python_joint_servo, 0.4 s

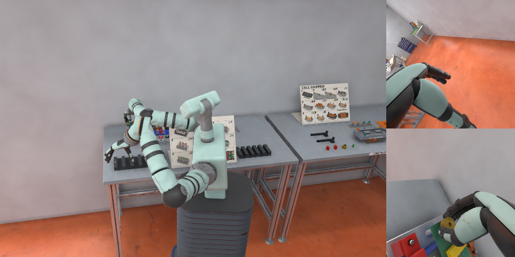R joints 108 14 124 81 -71 -48 -16, 563 -540 131, 1 0 -100, 62 -78 1, 17, tips 14 27 103, 20 55 105, 5 58 105. L joints 114 95 -54 110 144 -124 88, 400 300 456, 0 0 -100, -100 0 0, 81, tips 13 10 103, 18 -89 104, 3 -90 105. Torso joints 246. Base. Camera 89 1380 1287, 2 -85 -52, -100 -4 4
right.servo_j([1.880, 0.251, 2.159, 1.416, -1.242, -0.844, -0.280])
right.gripper.move(0.017)
right.move_thumb(0.014, 0.027, 0.103)
right.move_index(0.020, 0.055, 0.105)
right.move_middle(0.005, 0.058, 0.105)
left.servo_j([1.995, 1.654, -0.939, 1.919, 2.521, -2.157, 1.543])
left.gripper.move(0.081)
left.move_thumb(0.013, 0.010, 0.103)
left.move_index(0.018, -0.089, 0.104)
left.move_middle(0.003, -0.090, 0.105)
torso.move(0.246)
base.move(0.000, 0.000, 0.000)

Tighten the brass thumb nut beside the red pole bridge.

right.servo_j([1.789, 0.190, 2.025, 1.269, -1.620, -0.979, 0.633])
right.gripper.move(0.001)
right.move_thumb(0.015, 0.051, 0.092)
right.move_index(0.018, 0.043, 0.101)
right.move_middle(0.004, 0.041, 0.098)
left.servo_j([1.998, 1.656, -0.938, 1.922, 2.524, -2.159, 1.545])
